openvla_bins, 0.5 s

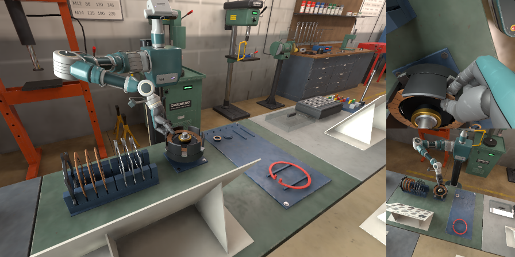R -92 21 826, 76 60 -23, -32 66 68, 0, tips 16 40 124, 17 54 125, 7 45 63, -11 43 56, -22 42 51. Base. Camera 524, 2 -87 -49

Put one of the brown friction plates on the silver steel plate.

128 128 128 128 128 128 0 126 118 131 126 139 131 128 128 128 128 128 128 128 128 128 128 128 128
